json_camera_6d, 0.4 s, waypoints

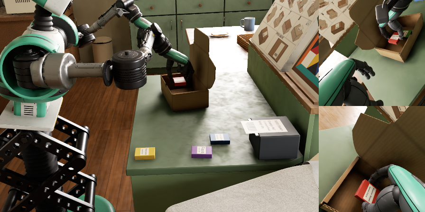R 78 -106 1408, 4 91 42, 98 -12 16, 40, tips 15 19 124, 23 75 125, 7 74 125, -10 43 56, -22 42 51. L -44 -248 1555, 5 91 42, -94 -9 32, 57, tips 15 -11 125, 24 -83 126, 6 -83 125, -10 -40 66, -21 -39 60. Base. Camera 567, -5 -91 -42
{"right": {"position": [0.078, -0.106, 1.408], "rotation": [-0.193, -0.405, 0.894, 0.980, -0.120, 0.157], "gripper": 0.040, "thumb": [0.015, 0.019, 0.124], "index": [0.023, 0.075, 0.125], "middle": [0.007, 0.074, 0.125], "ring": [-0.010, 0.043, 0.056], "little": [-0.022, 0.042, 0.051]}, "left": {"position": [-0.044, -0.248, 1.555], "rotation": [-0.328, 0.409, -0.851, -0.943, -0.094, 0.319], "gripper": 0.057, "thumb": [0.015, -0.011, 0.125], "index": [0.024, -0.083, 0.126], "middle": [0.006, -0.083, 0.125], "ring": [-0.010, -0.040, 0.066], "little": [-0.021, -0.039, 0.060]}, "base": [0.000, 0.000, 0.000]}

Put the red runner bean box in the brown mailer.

{"right": {"position": [0.080, -0.061, 1.428], "rotation": [-0.194, -0.408, 0.892, 0.980, -0.124, 0.156], "gripper": 0.026, "thumb": [0.016, 0.033, 0.122], "index": [0.023, 0.069, 0.124], "middle": [0.006, 0.068, 0.123], "ring": [-0.010, 0.043, 0.056], "little": [-0.021, 0.041, 0.052]}, "left": {"position": [-0.044, -0.248, 1.554], "rotation": [-0.329, 0.409, -0.851, -0.943, -0.094, 0.319], "gripper": 0.057, "thumb": [0.015, -0.011, 0.125], "index": [0.024, -0.083, 0.126], "middle": [0.006, -0.083, 0.126], "ring": [-0.010, -0.040, 0.065], "little": [-0.021, -0.039, 0.060]}, "base": [0.000, 0.000, 0.000]}
